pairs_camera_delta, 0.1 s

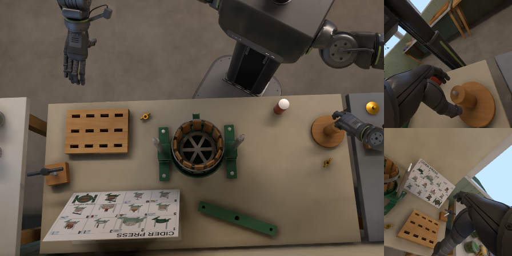R -304 -192 969, -2 31 95, -17 94 -31, 81, tips 13 -31 89, 18 110 90, 3 111 91, -10 111 88, -26 106 69. L 558 -10 1215, 0 21 98, 53 83 -18, 62, tips 13 -2 104, 20 -77 105, 5 -77 105, -9 -34 55, -18 -33 50. Base. Camera 2048, 0 -21 -98

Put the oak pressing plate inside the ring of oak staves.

R: rotation rx=+0.0 ry=-0.1 rz=+0.0 thumb thumb_x=+0 thumb_y=+0 thumb_z=+0 index index_x=+0 index_y=+0 index_z=+1 middle middle_x=+0 middle_y=-1 middle_z=+0 ring ring_x=+0 ring_y=+0 ring_z=+0 little little_x=+0 little_y=+0 little_z=+0 | L: position x=+1 y=+2 z=+12 rotation rx=+0.0 ry=+0.1 rz=+0.0 grip=-1 thumb thumb_x=+0 thumb_y=+0 thumb_z=+0 index index_x=+0 index_y=+0 index_z=+0 middle middle_x=+0 middle_y=+0 middle_z=+0 ring ring_x=+0 ring_y=+0 ring_z=+0 little little_x=+0 little_y=+0 little_z=+0 | base forward=+0 left=+0 turn_left=+0.0
